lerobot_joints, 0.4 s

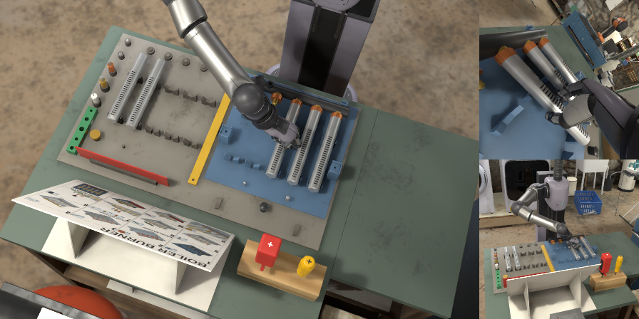R joints 89 42 75 100 -69 -45 -44, 456 -1 45, 0 0 -100, 1 100 0, 22, tips 12 22 104, 20 55 105, 5 56 105, -8 36 47. Torso joints 820. Base. Camera 1071 61 1344, -37 -11 -92, -33 94 3
{"j1.pos": 88.6, "j2.pos": 41.7, "j3.pos": 75.3, "j4.pos": 100.2, "j5.pos": -68.5, "j6.pos": -44.5, "j7.pos": -43.6, "grip.pos": 27, "thumb_x.pos": 11.9, "thumb_y.pos": 21.7, "thumb_z.pos": 104.2, "index_x.pos": 19.6, "index_y.pos": 55.5, "index_z.pos": 105.4, "middle_x.pos": 4.7, "middle_y.pos": 56.1, "middle_z.pos": 104.5, "ring_x.pos": -8.3, "ring_y.pos": 35.7, "ring_z.pos": 46.9, "t1.pos": 819.5, "forward.pos": 0.0, "left.pos": 0.0, "turn_left.pos": 0.0}

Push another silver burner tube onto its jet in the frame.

{"j1.pos": 88.7, "j2.pos": 41.7, "j3.pos": 75.3, "j4.pos": 100.2, "j5.pos": -68.4, "j6.pos": -44.6, "j7.pos": -43.6, "grip.pos": 9, "thumb_x.pos": 14.3, "thumb_y.pos": 43.1, "thumb_z.pos": 96.9, "index_x.pos": 18.1, "index_y.pos": 42.8, "index_z.pos": 101.4, "middle_x.pos": 4.5, "middle_y.pos": 46.8, "middle_z.pos": 100.6, "ring_x.pos": -8.2, "ring_y.pos": 35.8, "ring_z.pos": 46.9, "t1.pos": 819.6, "forward.pos": 0.0, "left.pos": 0.0, "turn_left.pos": 0.0}
